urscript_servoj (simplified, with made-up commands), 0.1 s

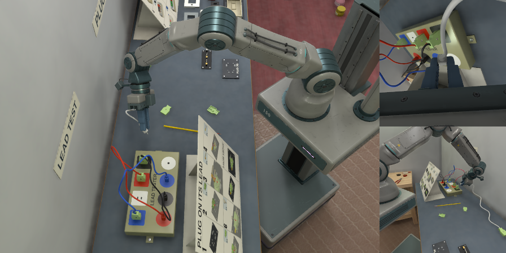R joints 32 54 -20 87 61 72 -24, 549 -282 141, 34 57 -75, -73 -34 -59, 13. Torso joints 597. Base. Camera 844 381 1238, -32 -44 -84, -80 60 -1
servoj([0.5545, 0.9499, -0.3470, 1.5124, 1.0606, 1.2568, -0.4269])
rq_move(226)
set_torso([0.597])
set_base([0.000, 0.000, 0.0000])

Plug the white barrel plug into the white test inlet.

servoj([0.5325, 0.9165, -0.3475, 1.5584, 1.0599, 1.2194, -0.5853])
rq_move(255)
set_torso([0.599])
set_base([0.000, 0.000, 0.0001])
